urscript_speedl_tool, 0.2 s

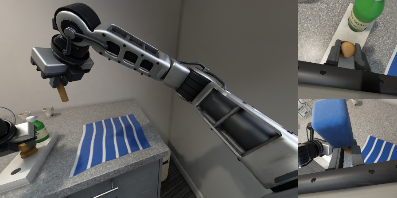R -279 73 304, -71 62 34, 43 0 90, 16. L -448 296 265, -34 82 46, 80 1 59, 27. Base. Head -21 23. Camera 665, 0 39 92, 100 0 0

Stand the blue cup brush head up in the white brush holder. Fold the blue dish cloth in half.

speedl(in_tool([0.000, 0.000, 0.000, 0.00, 0.00, 0.00]), a=5) # right
rq_move(255) # right
speedl(in_tool([-0.009, 0.001, 0.013, 0.01, -0.01, 0.01]), a=5) # left
rq_move(254) # left
set_base([0.000, 0.000, 0.00])
set_head([0.00, 0.00])
